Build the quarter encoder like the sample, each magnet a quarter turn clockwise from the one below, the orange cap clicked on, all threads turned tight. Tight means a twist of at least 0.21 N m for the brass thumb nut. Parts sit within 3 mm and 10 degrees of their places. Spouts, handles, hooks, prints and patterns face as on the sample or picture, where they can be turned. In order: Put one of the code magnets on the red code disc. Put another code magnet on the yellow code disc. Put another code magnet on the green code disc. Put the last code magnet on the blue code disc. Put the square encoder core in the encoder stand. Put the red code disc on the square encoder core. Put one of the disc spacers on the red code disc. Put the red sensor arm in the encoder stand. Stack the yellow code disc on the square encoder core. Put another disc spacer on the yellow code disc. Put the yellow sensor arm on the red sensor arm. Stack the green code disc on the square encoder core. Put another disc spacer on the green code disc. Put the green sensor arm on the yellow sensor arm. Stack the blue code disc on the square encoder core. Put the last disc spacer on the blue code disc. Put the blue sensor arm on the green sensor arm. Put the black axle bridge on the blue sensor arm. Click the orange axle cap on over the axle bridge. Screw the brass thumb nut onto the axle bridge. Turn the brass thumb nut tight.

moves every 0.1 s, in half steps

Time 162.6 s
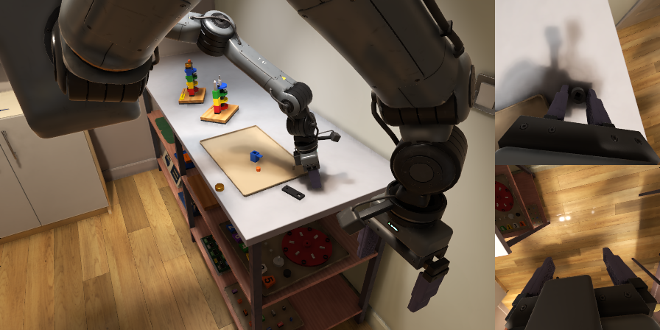C534 R552609332500600500543500410094e501491304 L552668468527596498492500400032e477558495

hold
hold
hold
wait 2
L496480505500498500500
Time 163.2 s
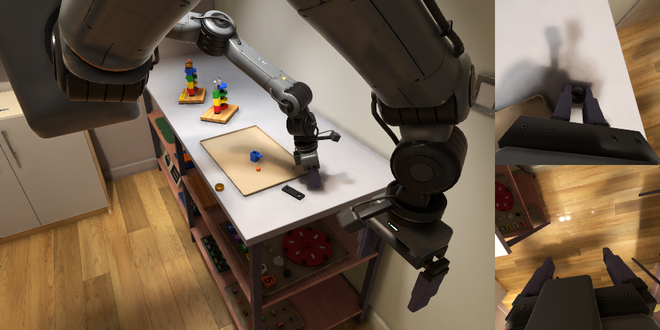C534 R552609332500600500543500410094e501491304 L551668468527596498492500400023e477558495

L489462517500494500500
L473460551500484500500
L455466579500474500500
L448468591500472500500
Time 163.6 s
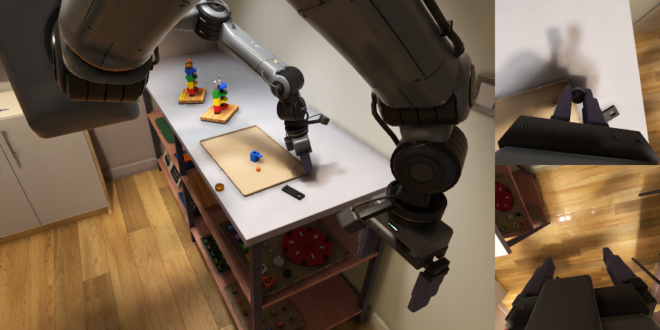C534 R552609332500600500544500410094e501491304 L544659481528596502507500400023e474551509

L446470590499470502500
L445472592499470502500
L445472592500470500500e449472572
L445472592500470500500e447468567
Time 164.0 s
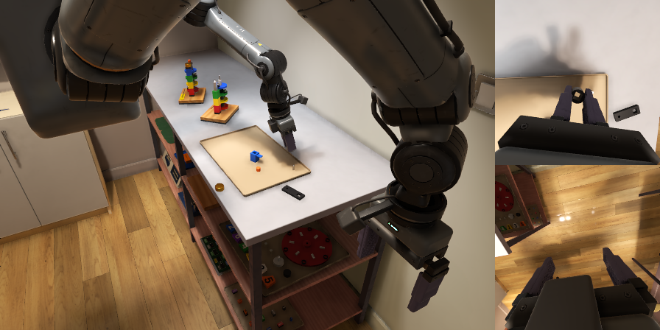C534 R552609332500600500543500410094e501491304 L532653501527596508530499404023e463545527

L445472592500470500500
L442474593500470500500
L445472592500470500500
L446472590499470502500
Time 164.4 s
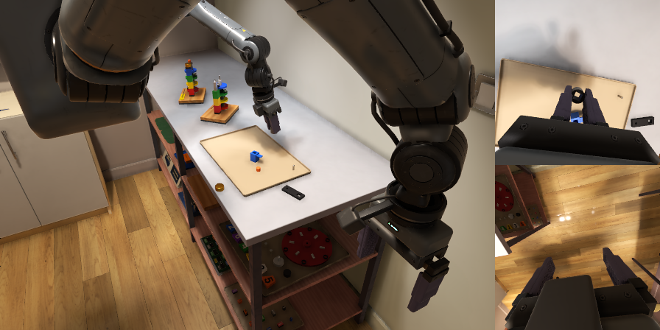C534 R552609332500600500543500410094e501491304 L519646522525596514551499414023e449540541

L445472592499470502500
L443472591500470500500e438478535
L443472591500470500500
L445472592500470500500
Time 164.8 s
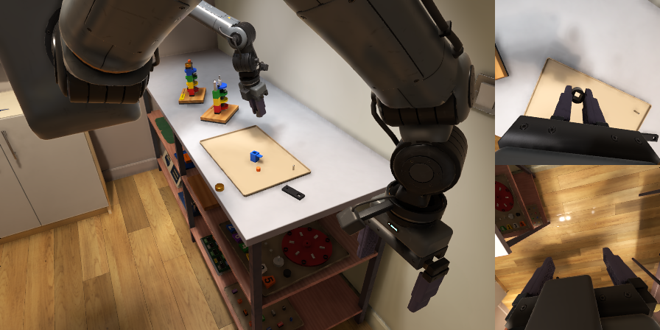C534 R552609332500600500543500410094e500491304 L507640542521596519570499428023e434535549

L445472592502470501500
L443472591502470501500
L443470591500470500500e443482518
L443472591500470500500
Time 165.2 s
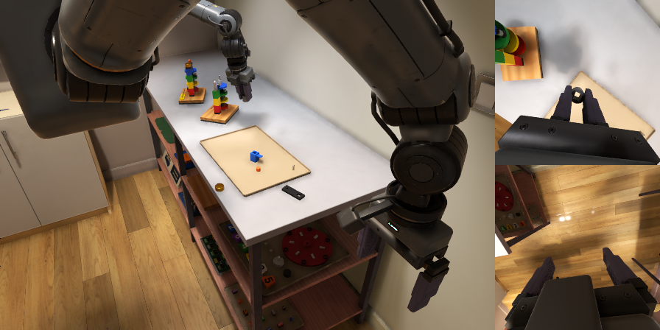C534 R552609332500600500543500410094e501491304 L494633563516596523584499446023e420532554

L446472590500470500500
L443472591500470500500
L443472591500470500500
L443472591500470500500
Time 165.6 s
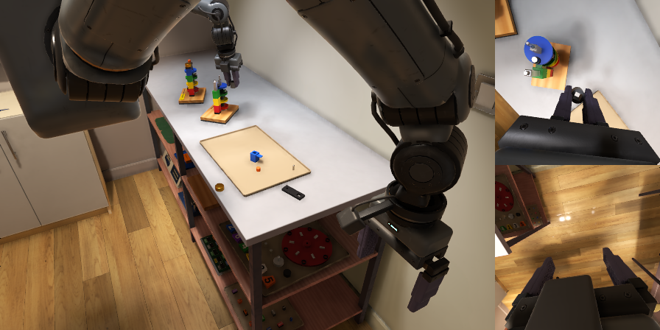C534 R552609332500600500543500410094e501491304 L481627583510596526595499467023e408531556

L444472589499470502500
L444472589501472503500e480492501
L448474585502474501500e485490500
L459488563500478500500e489498500
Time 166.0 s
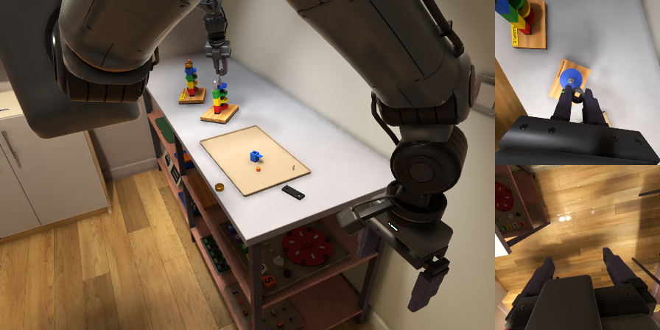C534 R552609332500600500543500410094e501491304 L469621602504596527599499488023e403529557

L475504540500486500500e500502500
L491508518502494501500
hold
L500500500
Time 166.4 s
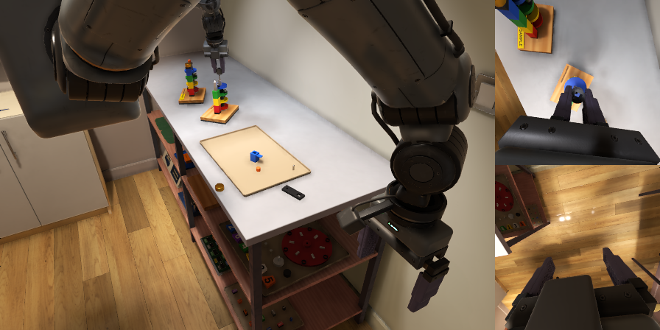C534 R552609332500600500543500410094e501491304 L467622605503596528600499493023e403530557

L498500499
L498502499498500499500
L499506502494500498500
L499512502489500495500
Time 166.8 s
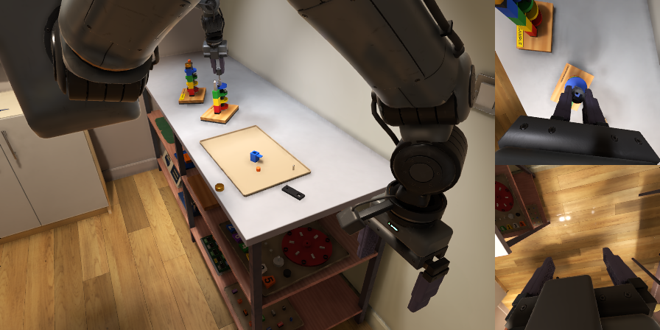C534 R552609332500600500543500410094e501491304 L467623606504597525600498493023e403530557

L499518502484500491500
L497520501480500490500
L497518501481500492500
L499514502485500494500
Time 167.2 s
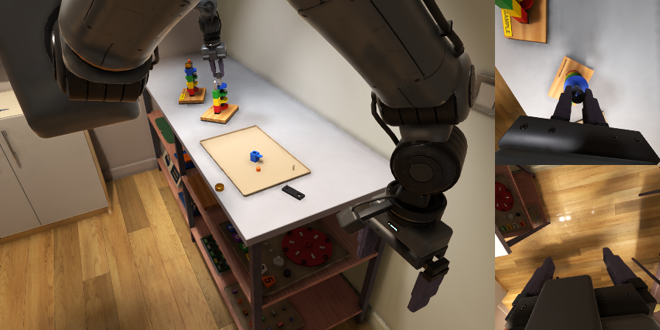C534 R552609332500600500543500410094e501491304 L466627606510599511599491494023e404532557

L499512502491500496500
L497512501496498498500
L498508499500496500500
L499504497499494502500
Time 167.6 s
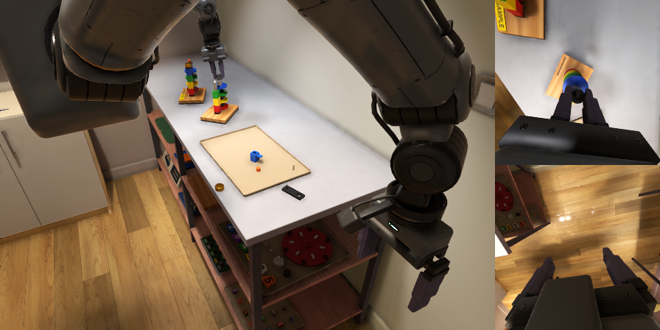C534 R552609332500600500543500410094e501491304 L467629606511599509599489496023e405533557

L500502494499492502500
L501504492503494503500
L502504494509508504500
L500504494516520504500
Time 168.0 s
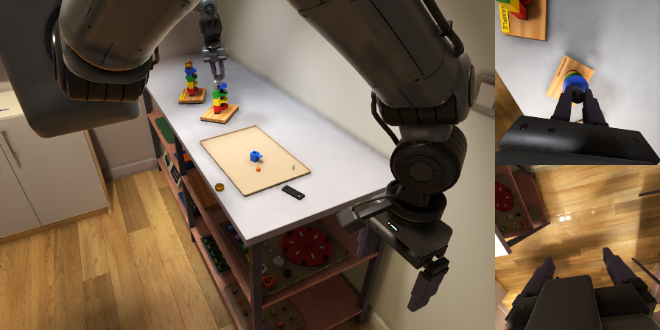C534 R552609332500600500543500410094e501491304 L467629605509599514599492494023e404533557

L500506494522512509500
L502506496523496512500
L502504496515494511500
hold
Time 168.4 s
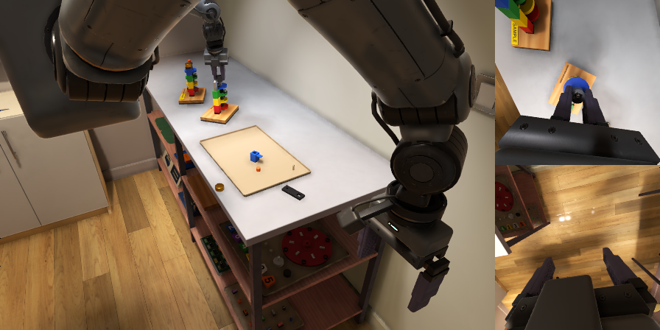C534 R552609332500600500543500410094e501491304 L467630605502596528600500492023e405533557

hold
hold
L498510499
L497522501
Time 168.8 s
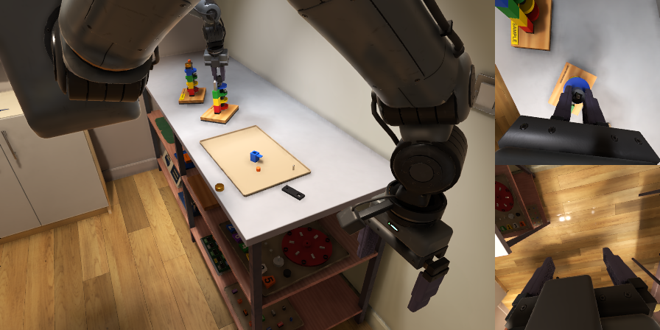C534 R552609332500600500543500410094e501491304 L467632605502596528600500492023e405533557

L499522502
L500516500500500500510
L500508500
hold
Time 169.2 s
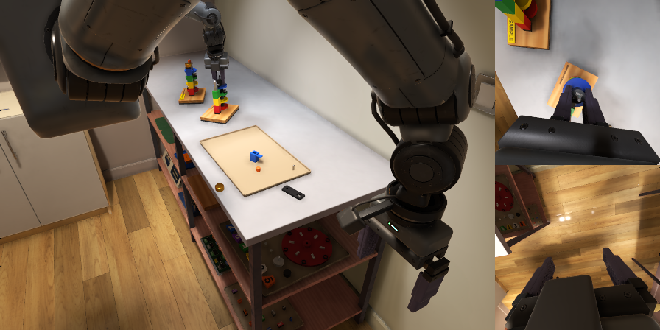C534 R552609332500600500543500410094e501491304 L467635605502596528600500492023e406535556

hold
hold
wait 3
L501482498
L503462493500498500500
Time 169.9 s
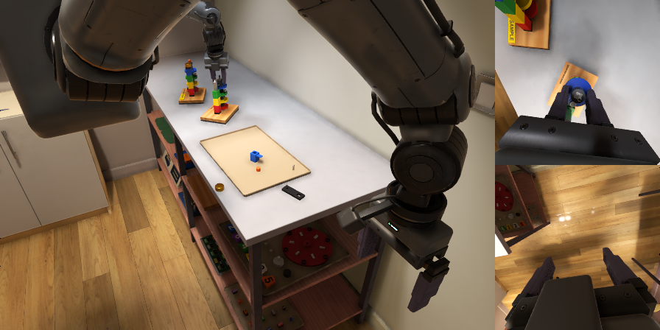C534 R552609331500600500543500410094e501491304 L467633605502596528600500492033e405534557

L508444475498492499500
L515440452496486500500e498472499
L525466428493480501500e516480498
L532500411491476501500e531498498
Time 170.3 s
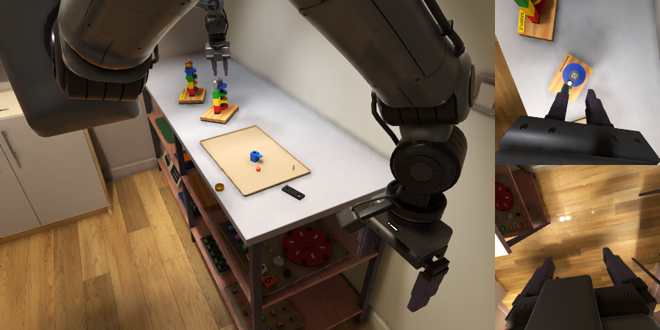C534 R552609332500600500543500410094e501491304 L470623595500597525600499502033e405530557

L530524404491474501500e534504497
L532532405492474499500
L534534406492474499500
L532534407492474499500
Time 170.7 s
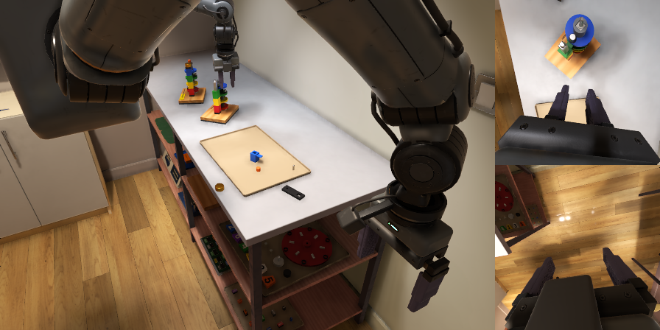C534 R552609332500600500543500410094e501491304 L477629574496598519597499522033e414532556

L532534407492474499500
L532534407492474499500
L533534408493474497500
L533534408493476497500e545520486
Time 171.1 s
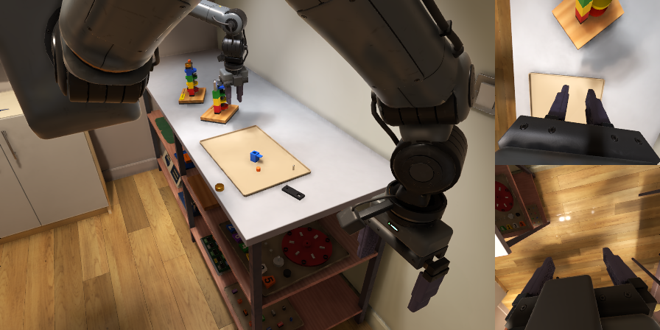C534 R552609332500600500543500410094e501491304 L484635556494599513592500539033e423537553

L533534408493476497500e548518483
L533534408493474495500e542524482
L533534408493474495500e541528480
L533534410493474495500e544530477
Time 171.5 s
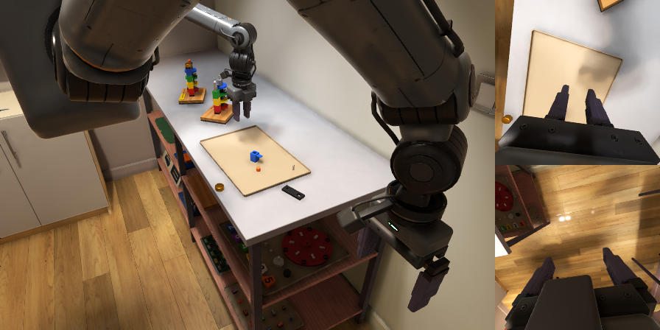C534 R552609332500600500543500410094e501491304 L492644532495600507581500558033e434542549

L534534410493474495500e546532473
L533534410493476495500e544534471
L534536410493476495500e543534468
L531540418495478496500e540536466
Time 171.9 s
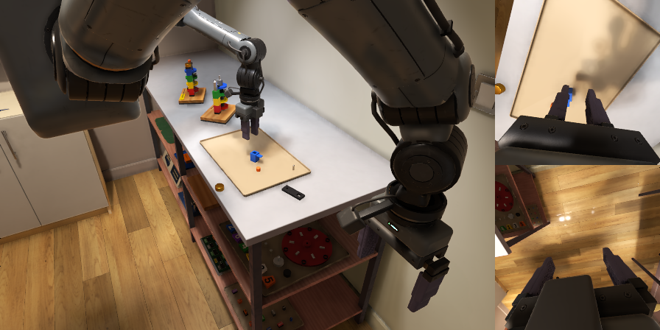C534 R552609332500600500543500410094e501491304 L500652512498600501568500573033e444549542

L519540447497484497500e525530476
L508536475499492497500
L502522494
hold
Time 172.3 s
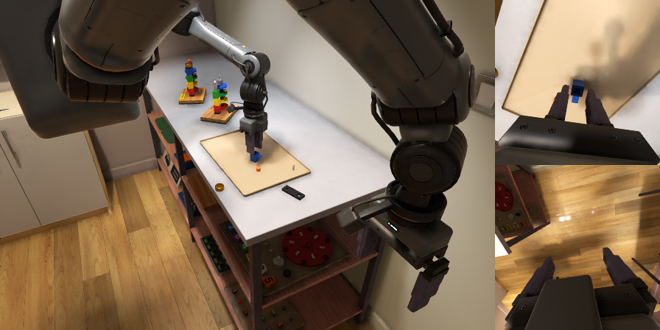C534 R552609332500600500543500410094e501491304 L502659504500600500562500578033e448555538

hold
hold
L499516502
L500532500
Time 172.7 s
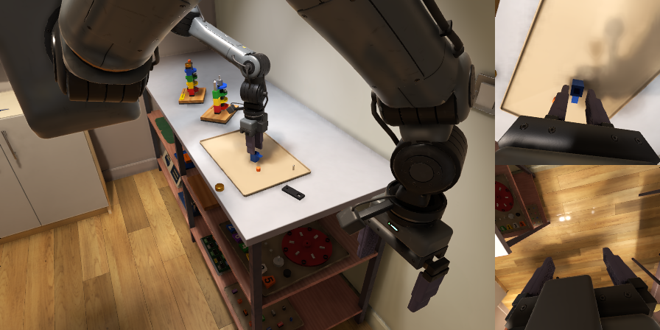C534 R552609332500600500543500410094e501491304 L503661505500600500563500578033e448555538

L498536499
L498530499
L500516500
hold
